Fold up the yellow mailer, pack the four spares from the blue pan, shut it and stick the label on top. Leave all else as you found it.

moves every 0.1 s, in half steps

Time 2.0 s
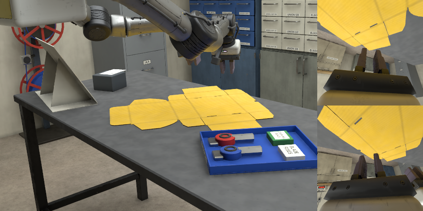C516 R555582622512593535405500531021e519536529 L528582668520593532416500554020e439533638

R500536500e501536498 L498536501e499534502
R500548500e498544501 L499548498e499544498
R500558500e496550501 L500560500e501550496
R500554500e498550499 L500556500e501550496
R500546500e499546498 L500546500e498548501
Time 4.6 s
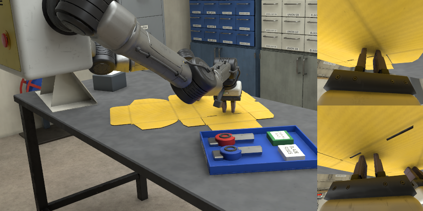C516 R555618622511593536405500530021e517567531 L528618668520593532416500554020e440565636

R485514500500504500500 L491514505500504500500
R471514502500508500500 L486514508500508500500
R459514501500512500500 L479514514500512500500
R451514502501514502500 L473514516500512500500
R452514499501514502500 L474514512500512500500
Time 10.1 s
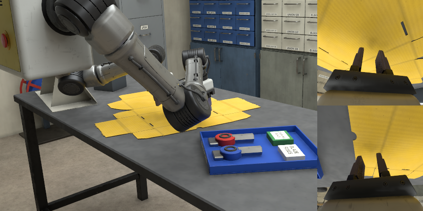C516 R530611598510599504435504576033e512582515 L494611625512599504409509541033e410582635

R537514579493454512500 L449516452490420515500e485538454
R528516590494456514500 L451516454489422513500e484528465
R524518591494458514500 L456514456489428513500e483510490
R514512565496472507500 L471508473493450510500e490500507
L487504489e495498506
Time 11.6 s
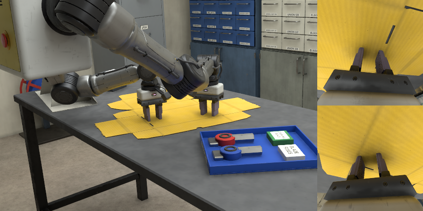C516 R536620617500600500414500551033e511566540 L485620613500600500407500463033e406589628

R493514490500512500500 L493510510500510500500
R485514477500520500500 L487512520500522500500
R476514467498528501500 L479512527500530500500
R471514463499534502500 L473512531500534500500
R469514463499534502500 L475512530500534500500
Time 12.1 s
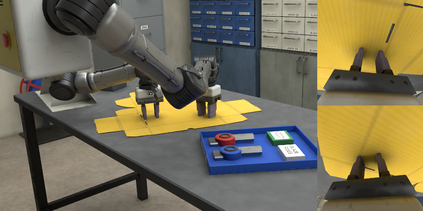C516 R533620612500600501427500569033e510572534 L482620619500600500401500484033e402586633

R467514464498534501500 L478512531500534500500
R462514463500534500500 L478512531500534500500
R461514465501534502500 L478512531500534500500
R460514468499532502500e485532469 L482512530500534500500
R458514468499534502500e483530470 L484512532500534500500
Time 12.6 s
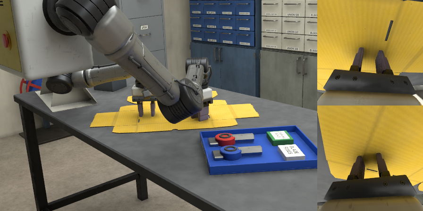C516 R526620605501600501450500586033e507580526 L479620626500600500401500513033e398582640

R456514469499534502500 L486512531500534500500
R454514470499534502500 L485512529500534500500
R452514472499532502500 L487512527500532500500
R458514479501528502500 L490512524500526500500
R469510480501520502500 L492508515500520500500
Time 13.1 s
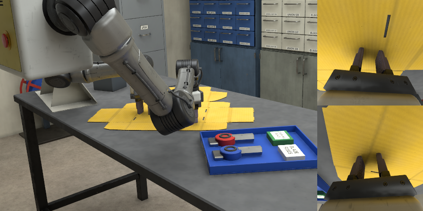C516 R517620600500600501474499597033e502586520 L477620633500600500407500537033e396577645

R497488461500512500500 L493488490500512500500
R527464436498504501533 L493468462500508500467
R559448414500492500500 L499456432499512498500e515498500
R577448407500480500500e569482416 L505458417499520498500
R580456400500466500500e601454394 L501468408500536500500
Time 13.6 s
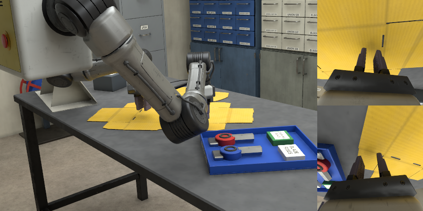C516 R528610582500600501468500595039e509587507 L476612619501600500413501550017e399577645

R576460397500456500500e618424383 L497480401501550502500
R576462395498454501500e608412382 L498484401500556500500e543498492
R574462402498458501500e575426397 L501484408500552500500e550488500
R547476439501472502500e536458436 L499490446498534501500e534488503
L496496480
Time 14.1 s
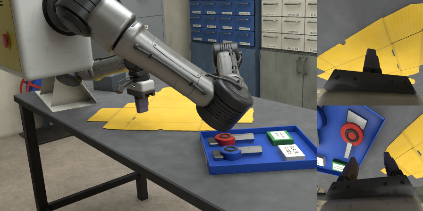C516 R544602560500600501439500579066e531570480 L477608598501600500439501579000e409576644

hold
R497502505
hold
hold
R502500499 L502502499
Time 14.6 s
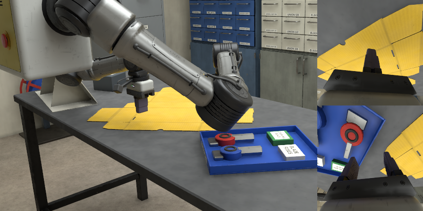C516 R544602560500600500439499579066e531570480 L476608599500600499439501579000e409576644

L502502499
R502500499
hold
hold
hold
B500500503
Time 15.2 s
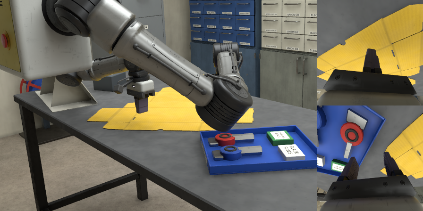C516 R544602560500600501439499579066e531570480 L476608599500600499439501579000e409576643

B500499513
B500499527
B500498541
B500497553
B500496564
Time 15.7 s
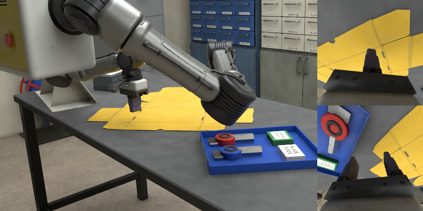C516 R540602573500600501431499572066e536570493 L469608604500600499431501572000e397576641

B499496571
B499496576
B499496577
B499496576
B499496572
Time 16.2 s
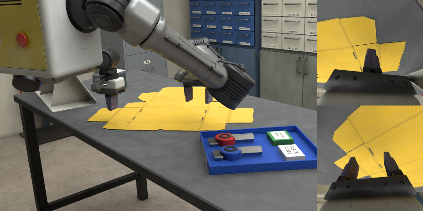C516 R524602603500600500414499551066e542570524 L447608614501600499414501551000e368576630

B499497565
B499498556
B499498544
B499498531
B499499516
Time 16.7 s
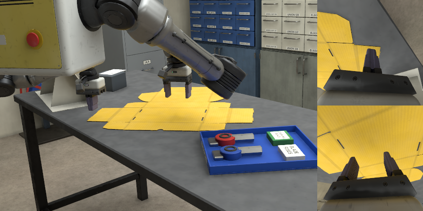C516 R508602621500600500406499534066e540570546 L430608617501600500406501534000e349576618

hold
hold
hold
hold
hold
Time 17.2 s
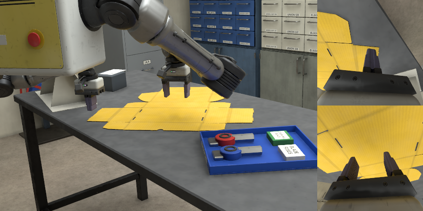C516 R508602621500600500406499533066e540570547 L430608617501600500406501533000e349576618

R504506499500498500500 L500500494
R522534498500490500500 L511500466500494500500e513502501
R540566495500482500500 L519504436500488500500e524494510
R539580491499482498500 L520520432500484500500e524496510
R526572495499488498500 L513536452501484502500e515508496
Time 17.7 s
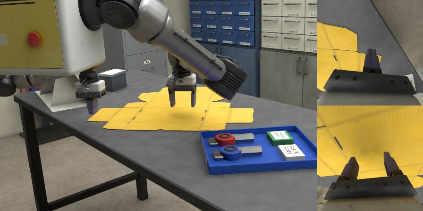C516 R514613620500600500403500524066e541571543 L433610607501600500404501527000e352576619

R508552500 L504530478501490502500e507514490
R500536500 L500512494500496500500
R492518494 L500502500
R482512488
R470512484
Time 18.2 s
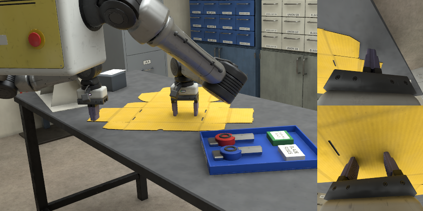C516 R514620620500600500402500522065e540573542 L434614604500600500402500522000e353577617

R465512479
R477512484
R488512489
hold
hold
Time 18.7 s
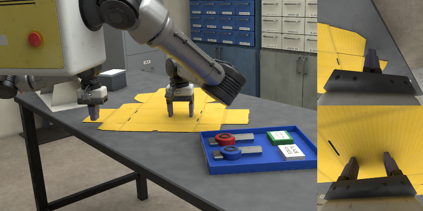C516 R510620618500600501402500522065e539574541 L434614604500600500402500522000e353577617

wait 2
L494500495
L492500494
L493500496
hold
L497500497
hold
R494512493 L497504497
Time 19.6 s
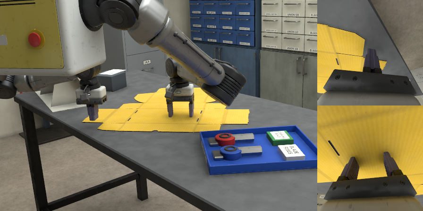C516 R510620618500600501402500522065e539574541 L433614604500600500402500522000e353577617

R496514495 L498522501
R498516499 L501542504
R499516498 L501540504
L501524502
L508510498
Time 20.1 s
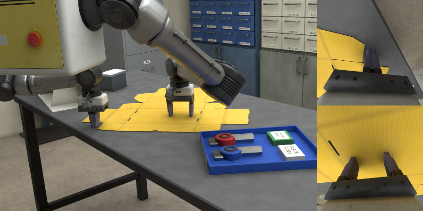C516 R510620618500600500402500522065e539574541 L433621604500600500402500522000e352579615

L517500495
L519488494
L513470496
R498516499 L513454496
L522448496e528486517
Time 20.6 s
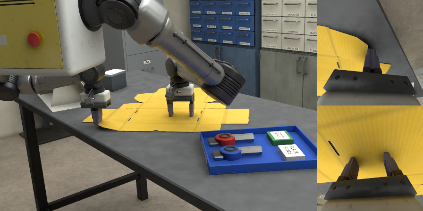C516 R511620618500600500402500522065e539573541 L436616604499600500402499522000e356579616

L533448493e541478526
L541452490e549470534
L549462488e556466534
L547472489e556466530
L552484487e562478513
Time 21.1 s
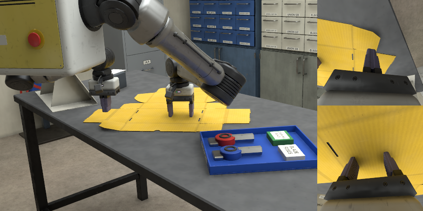C516 R510620618500600500402500522065e539574542 L447605601500600500402500522000e369572624

L562498484
L566508483
L564518484
L558532485
L552546487
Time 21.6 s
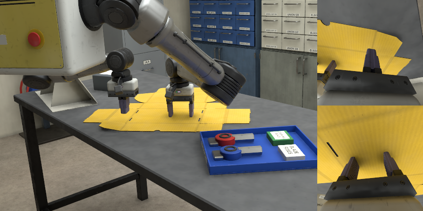C516 R510620618500600500402500522065e539573542 L463608598500600500402500522000e385572621

L538554489
L523552493
L510536497
L502510499
L482470503e488488518
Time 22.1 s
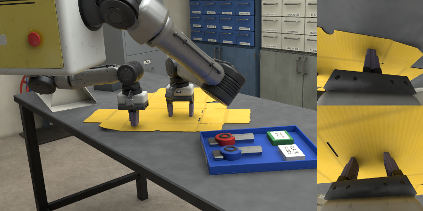C516 R510620618500600500402500522065e539573542 L469618596500600500402500522000e390575616

L460438512
L425440536
L400462558
L406486587
L436498610
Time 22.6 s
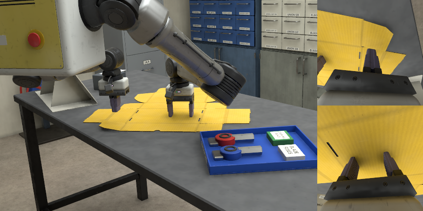C516 R510620618500600500402500522065e539574542 L451607607500600500402500522000e372570625

L471510629e453460530
L488516641
L497520649
L497520649
L496520647
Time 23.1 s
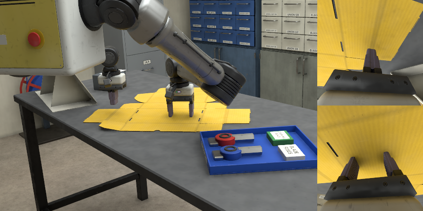C516 R510620618500600500402500522065e539573542 L447611644500600500402500522000e366561631

L496522638
L499534592
L500546537
L501542502
L499526496
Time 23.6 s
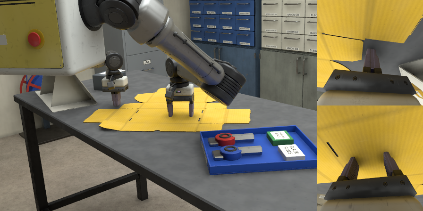C516 R510620618500600500402500522065e539573542 L447620664500600500402500522000e372560632

L509510495
L519502493
L519486494
L512470497
L513456496
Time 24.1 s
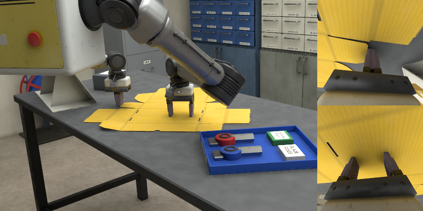C516 R510620618500600500402500522065e539573542 L450618663500600500402500522000e375560632

L521452494
L531450491
L540454488
L548464484499502498500
L553474483
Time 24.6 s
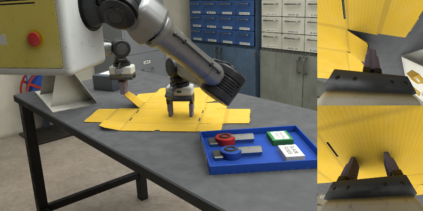C516 R511620618500600500403500522065e539573541 L456606662499600500402499522000e380555634

L565492479
L572508477
L574526477
L565520481
L558532485
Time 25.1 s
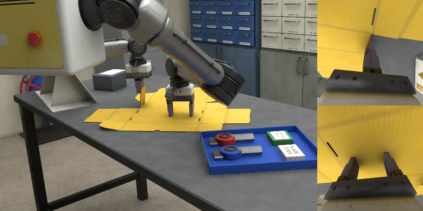C516 R511620618500600500403500522065e539573542 L473606657500600500403500522000e397554630

L554550485
L540556488
L524554491
L509536495
L498512494
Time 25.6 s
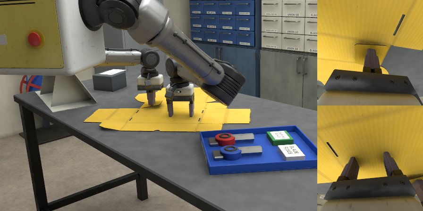C516 R511620618500600500403500522065e539574542 L483618655500600500403500522000e409556622

L483480476e464504519
L465456450500504500540e430508533
L457452429500526500540e422510533
L460464420498550501540
L475482443498542501540
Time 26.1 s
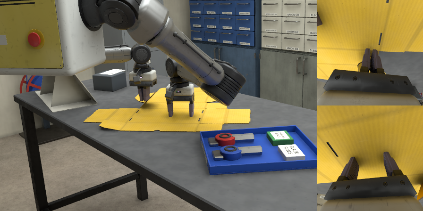C516 R511620618500600500403500522065e539574542 L476610642500600500408500539010e395558628

L489492476498520501540
L496498495499504502540
L499500498500500500538
L499502498500500500500
hold
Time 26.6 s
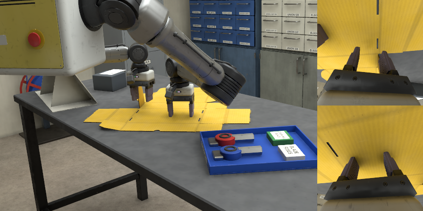C516 R511620618500600500403500522065e539574542 L475609639500600500412500547055e393559628

L498500499
hold
hold
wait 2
L500500500
L501500502
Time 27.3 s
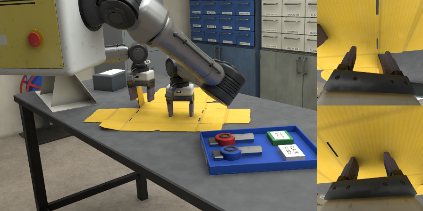C516 R511620618500600500403500522065e539574542 L475609639500600500412500547066e393558628

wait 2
L499502498
hold
R499510496 L501502489500514500500
R499498496 L508502471500546500500
R499484496 L514504456500570500500
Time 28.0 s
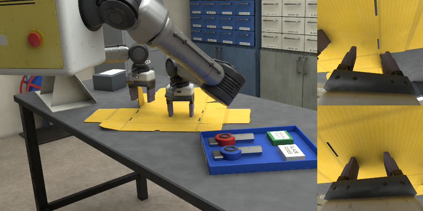C516 R510620618500600500402500522066e539574542 L475609637500600500419500559066e394558628

R499472496 L522506452500580500500
R523466508500500500460 L526508459500582500500
R567468522500500500460 L534512467500582500500e536484494
R606470536500500500460 L540514472500580500500e543484490
R622472540 L544514473500580500500e546486487
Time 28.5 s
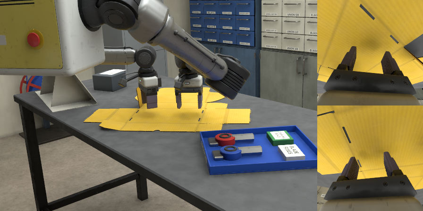C516 R522613622500600500402500522065e543568543 L483611627500600500479500598066e402555627

R618480543 L538522474500572500500e541494482
R613496547500502500460 L527538480500558500500e533504478
R609510552502500499460 L515544487500536500500e523510479
R610522558502500499462 L507540494500516500500
R589522549 L502528499
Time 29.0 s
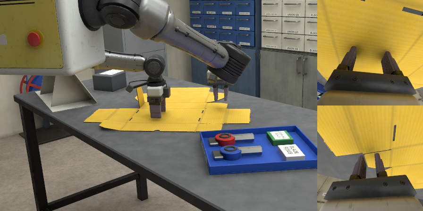C516 R552612635499600500403499522021e544560553 L490620623500600500522500598066e410556622

R545514527
L498512501500500500500
R499504498
R500502500499500498500
hold
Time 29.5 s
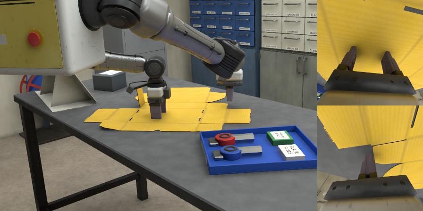C516 R558614638500600500403500522000e542558558 L490620623500600500522500597066e410556622

hold
R498500499
hold
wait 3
R498502499
hold
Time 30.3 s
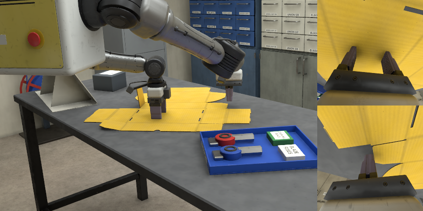C516 R558614638500600500403500522000e542558558 L490620623500600500522500597066e410556622

hold
hold
R507522502 L498514499
R514540506500498500500 L498516499
R510540505
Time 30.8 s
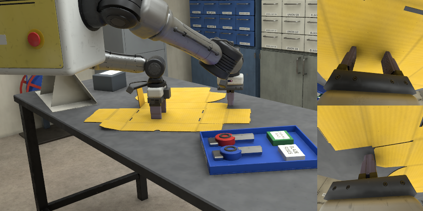C516 R560619639500600500402500522000e540559560 L490620623500600500522500597066e410556622

R502522501
R490510501
R482500501
R480488502
R484472502
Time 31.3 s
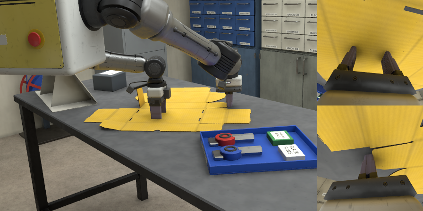C516 R558619640501600500402501522000e539559561 L490620623500600500522500597066e410556622

R478460502
R470456504
R459456508
R449460511
R441470511
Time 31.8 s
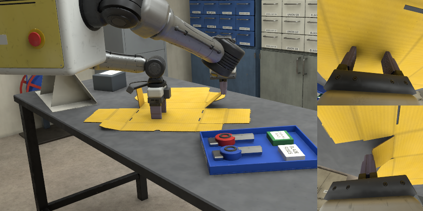C516 R552606641502600500403502522000e542557560 L490620623500600500522500597066e410556622

R436482510
R426496511
R427502513
R431508514e482510516
R433518513e480510516
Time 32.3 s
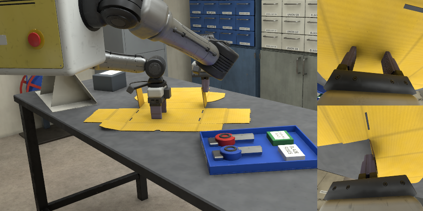C516 R535606645500600500402500522000e538559563 L490620623500600500522500597066e410556622

R437536512
R443550510
R460556505
R476552503
R487534499
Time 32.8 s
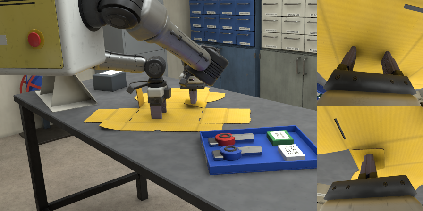C516 R524618647500600500402500522000e531564566 L490620623500600500522500597066e410556622

R498508499
R517468495
R542440486
R579440463
R598464436
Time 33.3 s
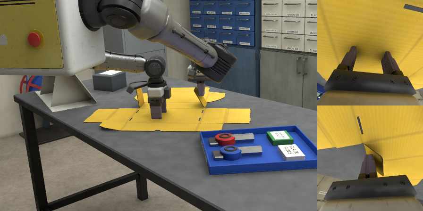C516 R535608643500600500402500522000e536561562 L490620623500600500522500597066e410556622

R587488406
R556502384
R526514366
R510518355e554494362
R503522349
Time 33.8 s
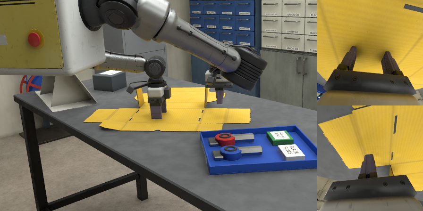C516 R546609611500600500402500522000e552561533 L490620623500600500522500597066e410556622

R503522349
R501524350
R501520360
R499512409
R498506465
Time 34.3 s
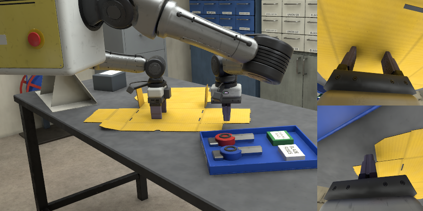C516 R547613580500600500402500522000e561551501 L490620623500600500522500597066e410556622

hold
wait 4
R499502496
hold
hold
hold
